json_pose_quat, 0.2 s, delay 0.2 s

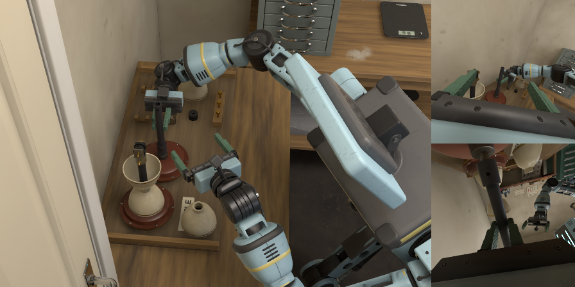R 476 -528 190, 46 89 -3, -89 46 1, 22. L 463 -268 365, 10 -99 -9, -99 -10 -1, 110. Base. Camera 822 651 1523, -27 -60 -76, -92 40 1
{"right": {"position": [0.476, -0.528, 0.190], "rotation": [0.592, -0.371, 0.616, 0.365], "gripper": 0.022}, "left": {"position": [0.463, -0.268, 0.365], "rotation": [0.451, 0.544, -0.497, 0.504], "gripper": 0.110}, "base": [0.000, 0.000, 0.000]}

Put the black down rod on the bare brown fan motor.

{"right": {"position": [0.476, -0.528, 0.178], "rotation": [0.592, -0.370, 0.616, 0.365], "gripper": 0.000}, "left": {"position": [0.463, -0.268, 0.366]}}
